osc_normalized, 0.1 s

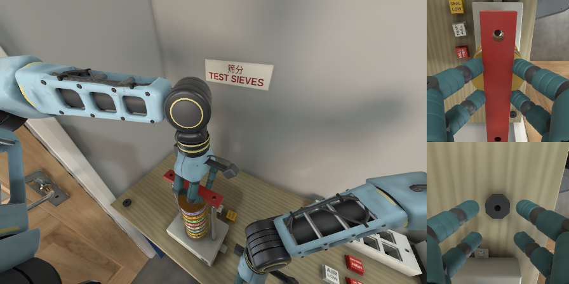R 255 -50 60, 0 0 -100, -97 26 0, 34, tips 19 -25 131, 19 25 131, -19 25 131, -19 -25 131. L 329 113 295, 0 2 -100, -96 28 0, 23, tips 18 20 130, 19 -20 130, -19 -19 130, -19 20 131. Base. Camera 137 23 602, 77 20 -61, 25 -97 0

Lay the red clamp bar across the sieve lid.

[-0.002, 0.001, -0.062, 0.000, 0.000, 0.000, 0.39, 0.000, 0.000, 0.000, 0.000, 0.000, 0.000, 0.000, 0.000, 0.000, 0.000, 0.000, 0.000, -0.001, -0.005, -0.018, 0.000, 0.000, 0.000, 0.86, 0.000, 0.000, 0.000, 0.000, 0.000, 0.000, 0.000, 0.000, 0.000, 0.000, 0.000, 0.000, 0.000, 0.000, 0.000]
